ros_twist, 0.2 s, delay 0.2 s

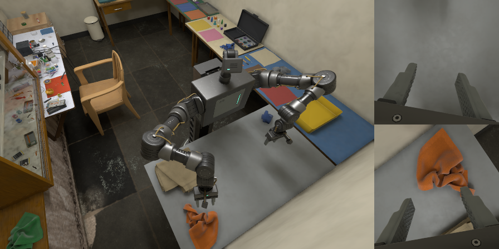R 542 -423 1066, 32 -11 -94, -38 -93 -2, 66. L 423 170 992, 0 1 -100, -17 -99 -1, 55. Base. Camera 653 -599 2038, -49 28 -83, 49 87 1

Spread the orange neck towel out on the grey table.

right_twist: {linear: {x: 0.053, y: -0.084, z: 0.037}, angular: {x: -0.08, y: -0.12, z: 0.20}}
right_gripper: {position: 0.066}
left_twist: {linear: {x: 0.000, y: 0.000, z: 0.000}, angular: {x: 0.00, y: 0.00, z: 0.00}}
left_gripper: {position: 0.055}
cmd_vel: {linear: {x: 0.000, y: 0.000}, angular: {z: 0.00}}
